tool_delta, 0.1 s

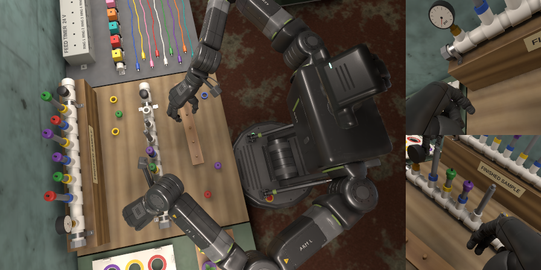R -55 880 328, 11 97 -22, -90 0 -43, 42, tips 15 18 124, 24 75 125, 6 75 125, -10 40 66, -21 39 59. L -186 869 9, 0 100 1, 86 0 51, 28, tips 16 -19 124, 15 -81 125, 6 -43 74, -10 -40 66, -22 -39 60. Base. Camera 991, 0 96 28, 100 0 0

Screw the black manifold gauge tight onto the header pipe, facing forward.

R500500500t500500500i500499500m500500500r500500499l500500500 L502521501500500500506t502505500i500500500m500500500r500500500l500500500 B500500500
